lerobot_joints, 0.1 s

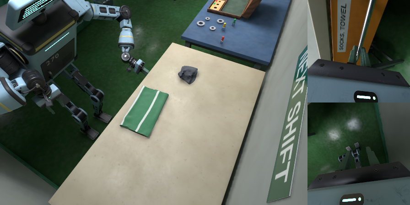R joints 132 67 -95 139 99 -92 83, 347 -268 957, 1 -1 -100, -20 -98 1, 44. L joints 73 62 -97 111 -33 -56 24, 519 322 721, 91 1 -40, -40 0 -91, 12. Torso joints 388. Base. Camera 1056 -452 1730, -32 47 -82, 86 50 -5
{"right_j1.pos": 131.9, "right_j2.pos": 67.2, "right_j3.pos": -94.6, "right_j4.pos": 138.7, "right_j5.pos": 98.9, "right_j6.pos": -91.8, "right_j7.pos": 82.7, "right_grip.pos": 40, "left_j1.pos": 73.5, "left_j2.pos": 61.6, "left_j3.pos": -96.7, "left_j4.pos": 110.5, "left_j5.pos": -32.8, "left_j6.pos": -56.0, "left_j7.pos": 23.6, "left_grip.pos": 11, "t1.pos": 388.2, "forward.pos": 0.0, "left.pos": 0.0, "turn_left.pos": 0.0}

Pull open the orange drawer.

{"right_j1.pos": 131.8, "right_j2.pos": 67.2, "right_j3.pos": -94.6, "right_j4.pos": 138.6, "right_j5.pos": 98.9, "right_j6.pos": -91.8, "right_j7.pos": 82.6, "right_grip.pos": 40, "left_j1.pos": 73.9, "left_j2.pos": 61.3, "left_j3.pos": -96.5, "left_j4.pos": 110.2, "left_j5.pos": -32.2, "left_j6.pos": -55.8, "left_j7.pos": 23.0, "left_grip.pos": 0, "t1.pos": 388.3, "forward.pos": 0.1, "left.pos": 0.0, "turn_left.pos": 0.0}
